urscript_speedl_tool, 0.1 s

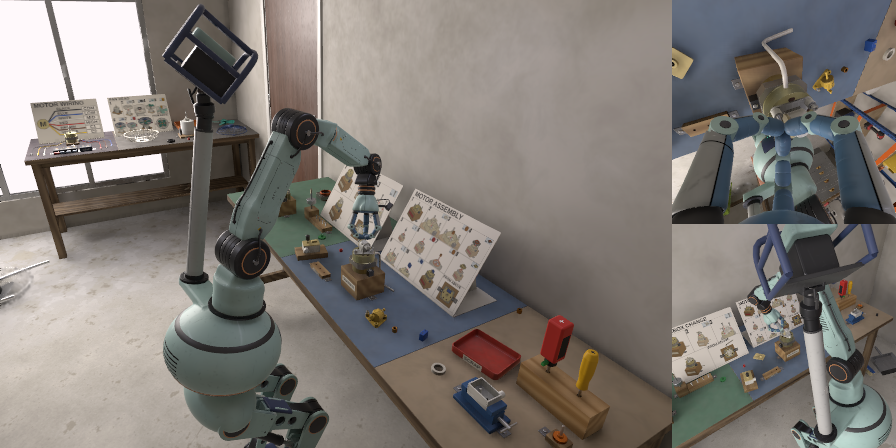R 102 688 1320, -3 91 -42, -14 -42 -90, 3, tips 0 -8 133, 8 5 133, -10 4 133. Base. Camera 865, 0 43 90, 100 -1 0

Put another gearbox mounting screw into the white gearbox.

speedl(in_tool([0.001, -0.004, 0.001, 0.00, 0.00, 0.00]), a=5)
rq_move(255)
set_thumb([0.000, 0.000, 0.000])
set_index([0.000, 0.000, 0.000])
set_middle([0.000, 0.000, 0.000])
set_base([0.000, 0.000, 0.00])
